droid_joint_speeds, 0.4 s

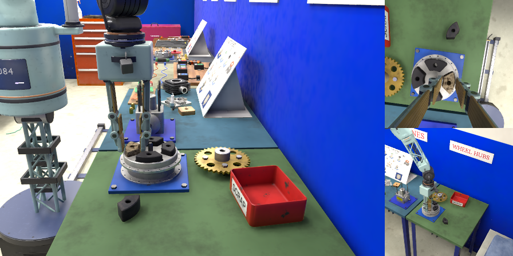R joints -39 55 99 0 25 40, 650 508 95, 0 0 -100, -1 -100 0, 42. Torso joints 274. Camera 1397 609 425, -93 6 -37, 6 100 1

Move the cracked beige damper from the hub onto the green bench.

[0.00, 0.00, 0.01, 0.01, -0.01, -0.01, 0.99, 0.000]
